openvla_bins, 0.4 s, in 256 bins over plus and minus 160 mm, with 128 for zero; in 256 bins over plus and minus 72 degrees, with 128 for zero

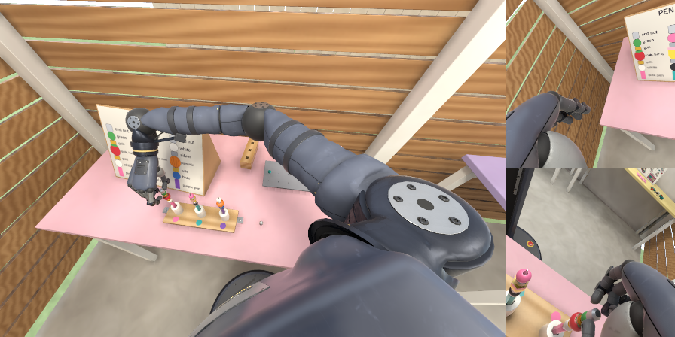R -284 82 532, 1 62 79, -10 78 -61, 10, tips 17 29 106, 17 65 108, 6 44 74, -10 40 66, -21 39 59. L -514 69 174, 0 62 79, 56 65 -51, 96, tips 15 12 123, 21 -106 124, 4 -106 125, -13 -107 122, -28 -104 102. Base. Head -34 52. Camera 621, 0 -62 -79

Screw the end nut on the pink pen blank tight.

127 121 129 128 128 128 27 128 128 128 128 128 128 128 128 128 128 128 128 128 128 128 128 128 128 128 128 128 255 128 128 128 128 128 128 128 128 128 128 128 128 128 128 128 128 128 128 128 128
